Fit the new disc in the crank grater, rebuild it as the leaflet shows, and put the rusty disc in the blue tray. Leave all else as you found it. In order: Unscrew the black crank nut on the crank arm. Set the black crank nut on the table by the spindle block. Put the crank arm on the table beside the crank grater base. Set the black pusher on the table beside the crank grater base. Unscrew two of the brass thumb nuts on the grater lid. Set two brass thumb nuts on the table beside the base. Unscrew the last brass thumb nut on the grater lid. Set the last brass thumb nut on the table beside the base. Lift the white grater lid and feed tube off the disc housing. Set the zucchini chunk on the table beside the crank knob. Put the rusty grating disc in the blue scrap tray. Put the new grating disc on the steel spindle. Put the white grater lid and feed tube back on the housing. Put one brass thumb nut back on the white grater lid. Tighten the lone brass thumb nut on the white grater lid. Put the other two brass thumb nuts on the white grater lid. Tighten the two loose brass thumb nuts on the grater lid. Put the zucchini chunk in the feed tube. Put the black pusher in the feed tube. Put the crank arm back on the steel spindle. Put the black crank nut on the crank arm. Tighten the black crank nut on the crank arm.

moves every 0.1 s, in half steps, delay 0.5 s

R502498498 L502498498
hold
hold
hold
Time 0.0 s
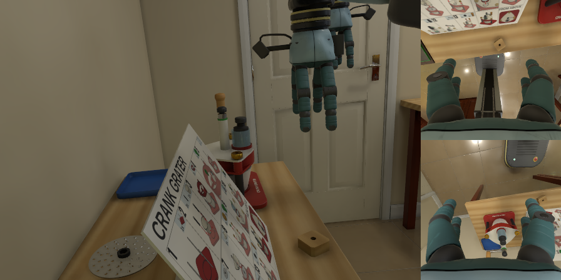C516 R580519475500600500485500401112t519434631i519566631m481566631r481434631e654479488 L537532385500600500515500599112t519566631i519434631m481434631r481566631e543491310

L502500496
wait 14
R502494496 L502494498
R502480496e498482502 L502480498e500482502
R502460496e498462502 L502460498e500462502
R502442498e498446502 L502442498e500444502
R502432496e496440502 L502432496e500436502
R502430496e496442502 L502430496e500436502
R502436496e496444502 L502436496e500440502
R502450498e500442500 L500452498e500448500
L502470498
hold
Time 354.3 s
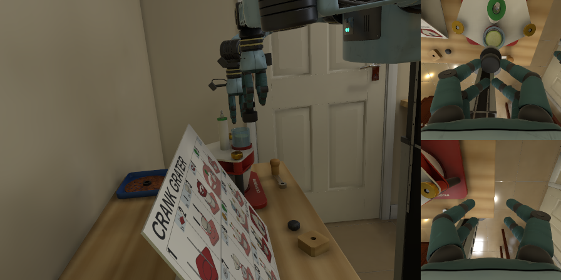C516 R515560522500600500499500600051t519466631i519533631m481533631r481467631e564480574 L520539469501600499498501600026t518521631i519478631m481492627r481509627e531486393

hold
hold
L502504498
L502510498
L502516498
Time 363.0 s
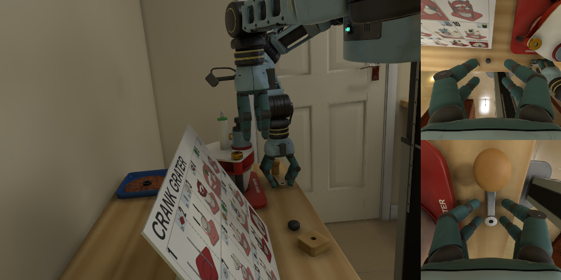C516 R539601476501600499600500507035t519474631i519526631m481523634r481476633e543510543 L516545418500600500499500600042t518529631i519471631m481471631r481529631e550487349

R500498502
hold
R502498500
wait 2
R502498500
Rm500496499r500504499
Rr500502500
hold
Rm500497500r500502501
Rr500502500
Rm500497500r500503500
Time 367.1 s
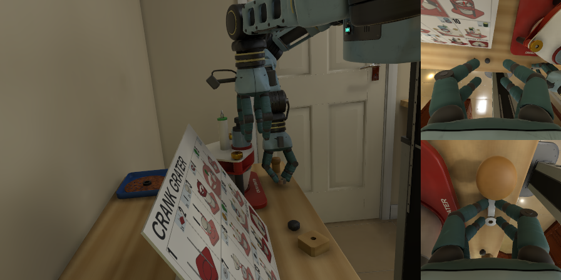C516 R539597476502598480600500507008t519490630i519514631m481516632r481483632e548506554 L517548418500600500488500599034t518526630i519476630m481476630r481524630e550489349

R480356497 L540584503500404500500
R464360495 L538582503500404500500i500499500
R444368494504500500500 L536582503500402500500
R426376493504500498500 L536584503500402502500e514542505
R408388494 L532584502500404502500
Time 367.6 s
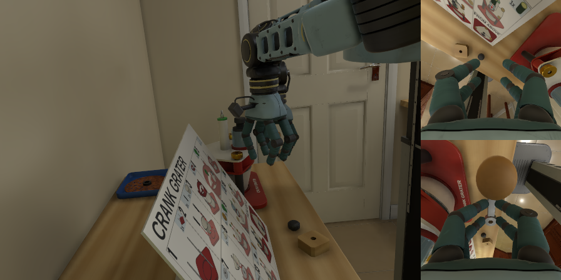C516 R540572476501598482600500507008t519490630i519514631m481516632r481483632e547495558 L524563418500600499433500574037t518527631i519474631m481473631r481527631e553496349

R394400493504498500500e474454468 L528584502502406502500
R384414494504498500500e471458460 L520574501502424500500
R380428494e471466458 L514562501500450500500
R386448496504500500500e469478452 L508542501
R400472497e473490456 L504524500
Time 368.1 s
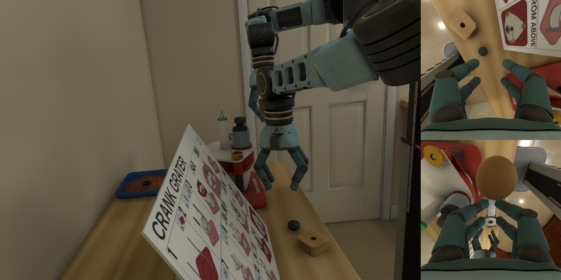C516 R529547475501599485600500507008t519490630i519514631m481516632r481483632e545484558 L531580419500600499402500518038t518527631i519473631m481473631r481527631e555505350

R426494499
R458516499
R482524501
hold
hold
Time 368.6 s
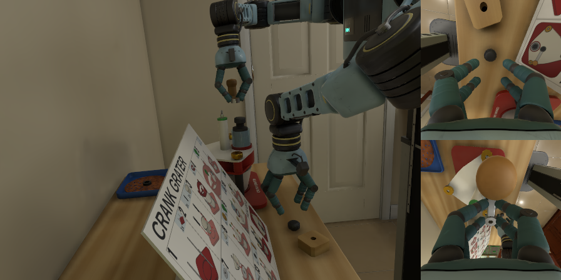C516 R506534474502599487600499508008t519490630i519513631m481516632r481483632e539478550 L533592419501600499401500483038t518527631i519473631m481473631r481527631e557511351

hold
hold
hold
R502500500500498502500
R502500502
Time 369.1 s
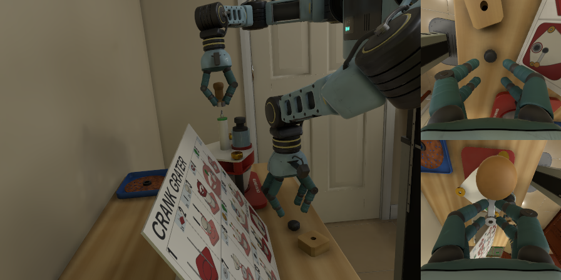C516 R500537474502599488600499508008t519490630i519513631m481516632r481483632e538479547 L533592419500600500401500483038t518527631i519473631m481473631r481527631e557511352

R502502504500494502500
R502502506
R502502506502494500500
R502504504502494500500
R502506504
R502508502
R504510502
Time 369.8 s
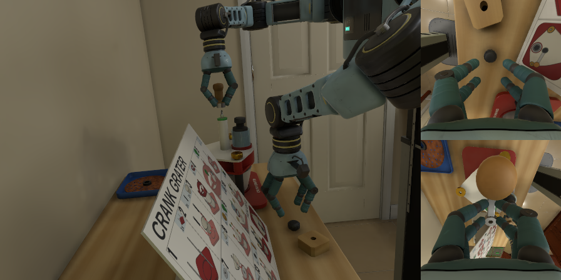C516 R500537474501599488600500509008t519490630i519514631m481516632r481483632e538479548 L533592419500600500401500483038t518527631i519473631m481473631r481527631e557511352

R504510500
R504512500
R502512500
R502512500t500517492
R502512500
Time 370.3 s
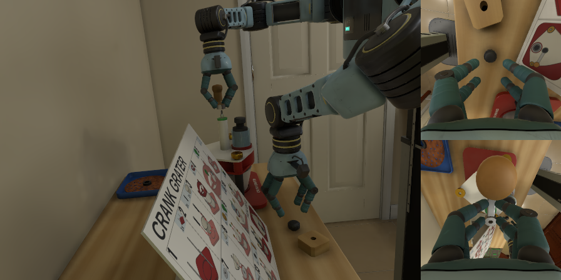C516 R500539475501599488599500512008t519490630i519514631m481516632r481483632e538480547 L533592419500600500401500483038t518527631i519473631m481473631r481527631e557511352

R502512500
R502512500
R502512500
R502512502
R502510502
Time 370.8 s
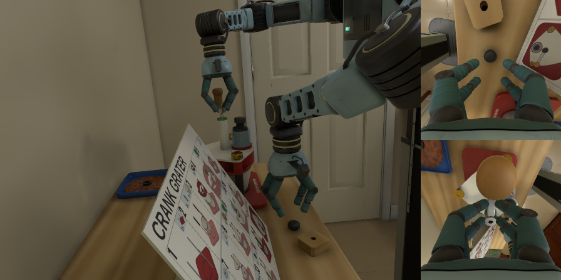C516 R500541475501599488599500513008t519490630i519513631m481516632r481483632e538481547 L533592419500600500401500483038t518527631i519473631m481473631r481527631e557511352

hold
hold
hold
hold
Rt500513494i500479489m500475488r500524489 L504514502
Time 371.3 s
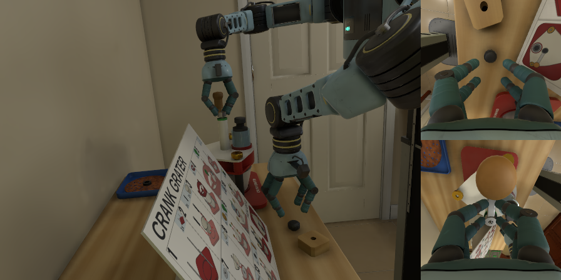C516 R500544475501599488599500513008t518489630i519513631m481516632r481483632e538482547 L533592419500600500401500483038t518527631i519473631m481473631r481527631e557511352

Rt500504498i500492497m500491497r500509497 L504528504502500502500
Rt500499500i500501500m500501500r500499500 L504540504
Rt500497500i500503500m500503500r500497500 L504540502
Rt500496500i500505500m500505500r500495500 L504534500
Rt500486500i500512500m500511499r500489499 L504526500
Rt500488500i500510500m500508499r500492499
